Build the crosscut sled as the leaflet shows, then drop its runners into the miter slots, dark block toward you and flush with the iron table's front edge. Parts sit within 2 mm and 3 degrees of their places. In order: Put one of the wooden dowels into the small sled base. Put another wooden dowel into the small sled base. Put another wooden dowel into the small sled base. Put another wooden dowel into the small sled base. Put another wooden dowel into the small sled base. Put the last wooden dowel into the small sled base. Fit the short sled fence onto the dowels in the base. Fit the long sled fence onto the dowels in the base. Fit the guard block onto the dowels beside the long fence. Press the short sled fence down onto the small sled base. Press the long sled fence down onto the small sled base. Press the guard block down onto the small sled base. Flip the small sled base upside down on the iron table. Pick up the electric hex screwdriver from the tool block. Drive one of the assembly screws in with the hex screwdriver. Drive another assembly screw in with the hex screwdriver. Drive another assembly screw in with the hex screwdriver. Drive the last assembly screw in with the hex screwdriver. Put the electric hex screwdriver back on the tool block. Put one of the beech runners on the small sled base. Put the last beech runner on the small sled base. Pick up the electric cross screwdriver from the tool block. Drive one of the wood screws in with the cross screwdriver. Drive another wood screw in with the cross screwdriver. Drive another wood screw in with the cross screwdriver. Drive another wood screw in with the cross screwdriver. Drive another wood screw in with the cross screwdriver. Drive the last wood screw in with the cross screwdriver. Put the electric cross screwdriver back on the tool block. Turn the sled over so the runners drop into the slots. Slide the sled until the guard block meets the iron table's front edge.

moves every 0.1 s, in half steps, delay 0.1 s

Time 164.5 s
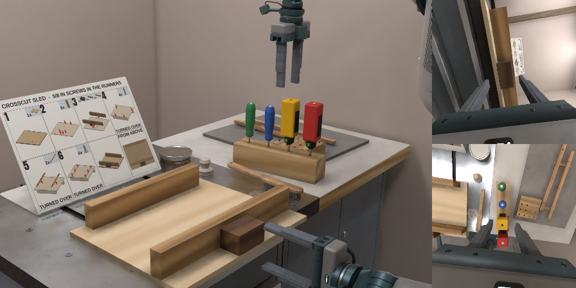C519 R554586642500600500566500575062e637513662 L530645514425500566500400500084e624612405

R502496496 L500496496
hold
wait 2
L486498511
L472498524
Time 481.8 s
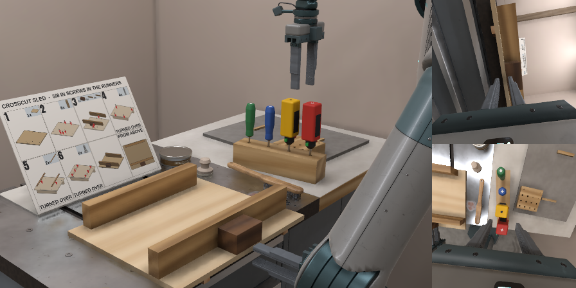C519 R564586636501600499566500575066e644510661 L525652517425500566500400500024e545603411

L481498515
L472498524
L471498526
L471498526
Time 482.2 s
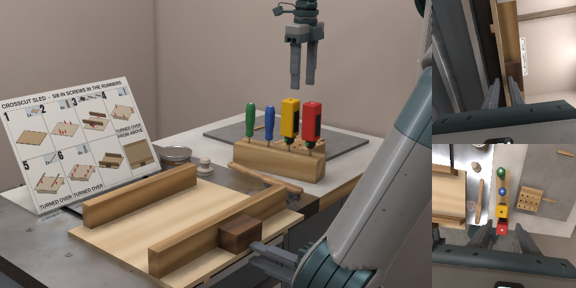C519 R564586636501600499566500575066e644510661 L522652520425500566500400500024e544602413

L466496528e480494526
L466498528
L470498525
L477498520
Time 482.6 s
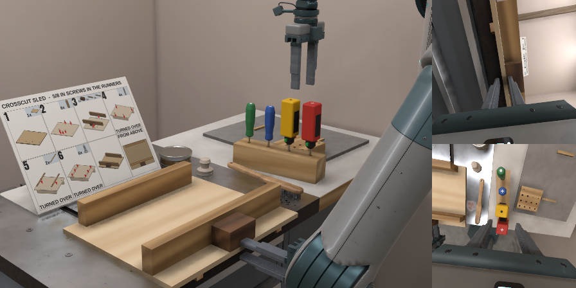C519 R564586636501600499566500575066e644510661 L518652524425500566500400500024e542602417

L482498513
L486498511
L486498511
L486498511
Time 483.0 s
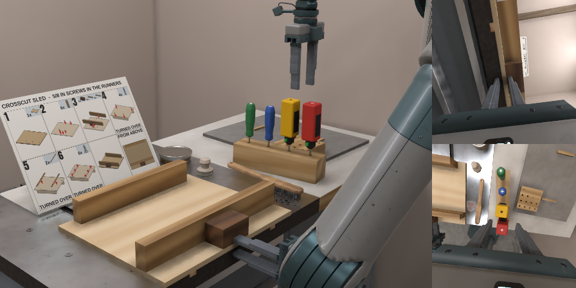C519 R564586636501600499566500575066e644510661 L514652527425500566500400500024e541602419

L486496511
hold
hold
hold
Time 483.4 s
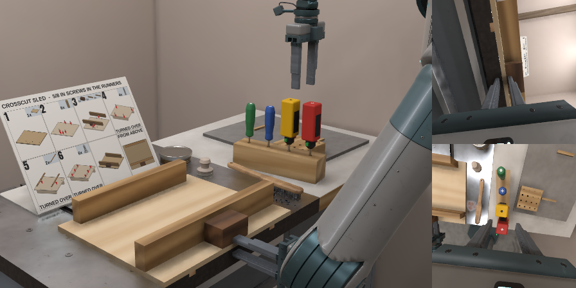C519 R564586636501600499566500575066e644511661 L514652527425500566500400500024e540602419

L485496512
L482496513
hold
hold
hold
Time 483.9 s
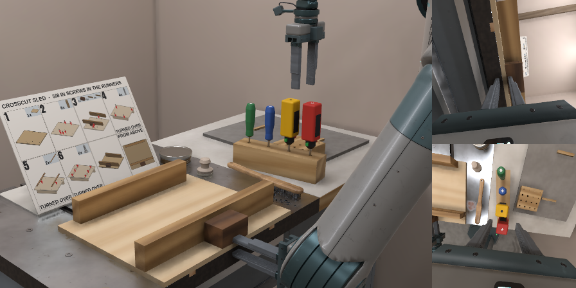C519 R565586636501600499566500575066e644511661 L514652527425500566500400500024e540602419

L494496504
L505496494
L518496482e504500488
L530492472500500500540
L541470463500500500540
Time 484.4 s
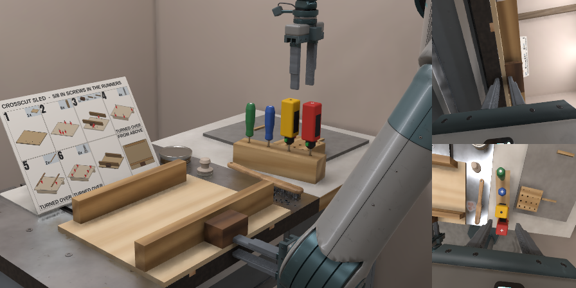C519 R564587637502600499566500575066e644511661 L515652527425500566500400500024e541602418

L546440458502500501540
L546418458502500501539e495480448
L542418461e493478452
L527440473
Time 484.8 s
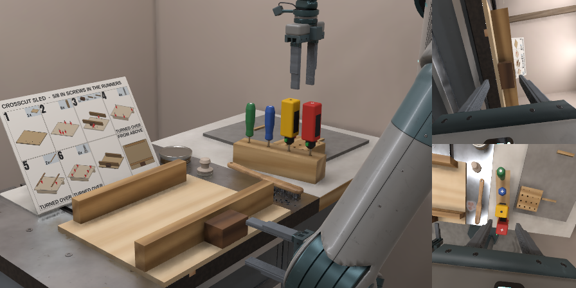C519 R564586636501600499566500575066e645510661 L522644520425501566499400500100e541600410

hold
hold
hold
hold
